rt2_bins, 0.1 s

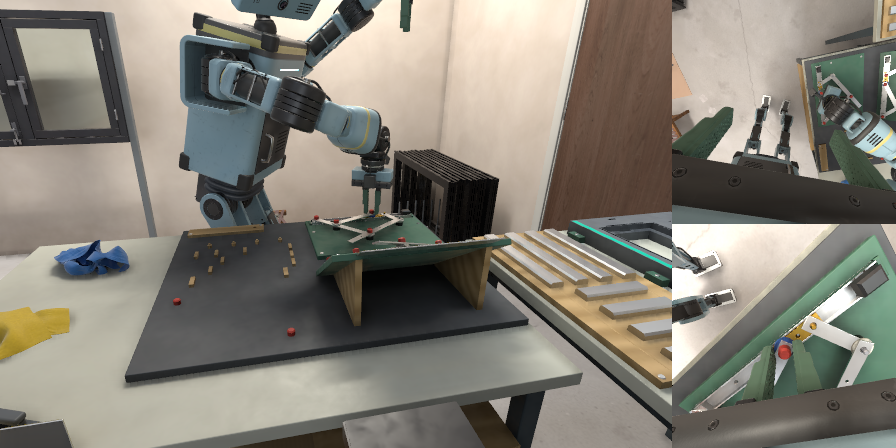R 429 -179 58, 0 0 -100, 100 -6 0, 21. L 484 16 556, 0 0 -100, 0 -100 0, 110. Base. Camera 571 -1240 445, -21 90 -38, 97 23 0

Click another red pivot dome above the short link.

0 128 128 129 128 128 128 191 128 128 128 128 128 128 0 128 128 128
